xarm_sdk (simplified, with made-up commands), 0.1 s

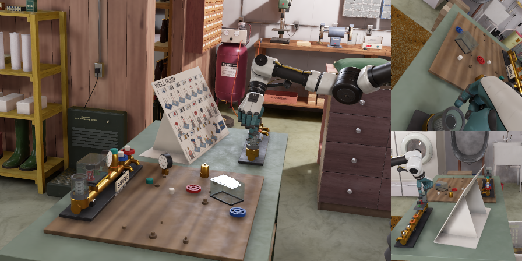R 470 -512 993, 0 0 -100, 45 89 0, 31, tips 15 15 124, 16 79 126, 6 44 74, -10 40 66, -22 39 60. Base. Camera 852 1141 1482, -10 -95 -28, -99 9 4
arm.set_servo_cartesian([469.7, -511.6, 992.7, 180.0, 0.1, 153.4])
arm.set_gripper_position(274)
arm.move_thumb(14.9, 15.2, 124.3)
arm.move_index(15.6, 78.8, 125.6)
arm.move_middle(6.3, 43.6, 74.2)
arm.move_ring(-10.2, 40.0, 66.0)
arm.move_little(-21.5, 38.8, 59.6)
base.move(0.0, 0.0, 0.0)

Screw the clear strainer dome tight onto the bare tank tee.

arm.set_servo_cartesian([468.0, -512.8, 993.0, 180.2, 0.1, 153.1])
arm.set_gripper_position(273)
arm.move_thumb(15.4, 15.4, 124.4)
arm.move_index(15.6, 79.2, 125.6)
arm.move_middle(6.3, 43.8, 73.9)
arm.move_ring(-10.2, 39.9, 66.0)
arm.move_little(-21.1, 39.0, 59.1)
base.move(-0.2, 0.0, 0.0)
